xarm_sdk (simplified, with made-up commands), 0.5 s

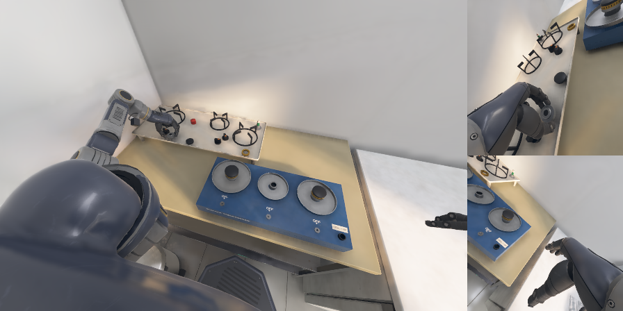R 368 -349 225, 0 0 -100, 94 34 0, 96, tips 15 -12 123, 21 106 124, 4 106 125, -13 107 122, -28 104 102. L 461 583 85, 3 -2 -100, -79 61 -3, 32, tips 15 -21 125, 24 -69 126, 6 -69 126, -10 -40 66, -21 -39 59. Base. Head 28 50. Camera 100 37 611, 57 30 -77, 47 -88 0
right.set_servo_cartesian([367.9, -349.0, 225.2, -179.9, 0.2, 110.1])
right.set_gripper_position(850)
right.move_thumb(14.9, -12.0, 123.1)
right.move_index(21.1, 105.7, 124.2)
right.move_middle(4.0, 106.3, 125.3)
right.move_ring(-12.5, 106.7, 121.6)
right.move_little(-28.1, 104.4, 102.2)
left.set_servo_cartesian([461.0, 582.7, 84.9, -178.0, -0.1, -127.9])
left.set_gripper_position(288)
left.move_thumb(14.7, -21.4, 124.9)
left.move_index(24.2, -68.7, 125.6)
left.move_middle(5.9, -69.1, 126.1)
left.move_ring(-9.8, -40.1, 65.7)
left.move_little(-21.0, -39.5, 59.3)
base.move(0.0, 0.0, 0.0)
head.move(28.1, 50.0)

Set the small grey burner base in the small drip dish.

right.set_servo_cartesian([367.9, -348.9, 225.2, -179.9, 0.2, 110.1])
left.set_servo_cartesian([460.4, 581.9, 100.9, -178.0, -0.2, -127.9])
left.set_gripper_position(141)
left.move_thumb(15.8, -37.0, 121.5)
left.move_index(22.7, -62.8, 123.6)
left.move_middle(5.9, -60.9, 122.7)
left.move_ring(-9.8, -40.1, 61.1)
left.move_little(-21.0, -39.5, 56.0)
head.move(27.9, 50.0)
